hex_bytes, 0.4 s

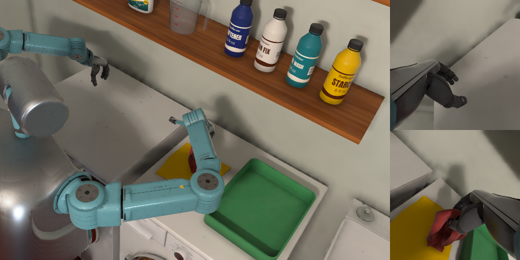R 161 996 1020, 0 100 0, 58 0 81, 11, tips 17 38 121, 21 63 123, 5 65 124. L -274 1006 1364, 1 100 0, -47 0 -88, 46, tips 15 -17 125, 21 -77 125, 4 -78 125. Base. Camera 1982, 9 67 74, 99 -14 0

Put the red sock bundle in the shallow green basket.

6CE7DE6187677F481AFFF7FF8218048017C97F67FE7B6800800800800800800800856800800800800800800800800800800800800
